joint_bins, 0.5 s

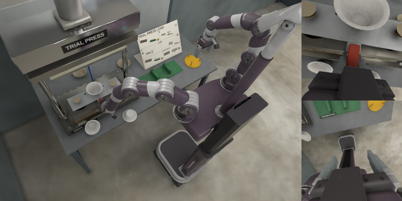R joints -8 -6 6 127 0 53 8, 315 -152 1267, 0 0 -100, 0 -100 0, 94. L joints 49 59 24 75 -79 -30 35, 487 514 965, 64 -1 -77, -1 -100 0, 30. Torso joints 884. Base. Camera -241 709 2209, 40 -34 -85, -56 -82 7

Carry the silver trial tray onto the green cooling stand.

128 128 128 128 128 128 128 255 128 119 127 136 125 129 132 0 128 128 128 128
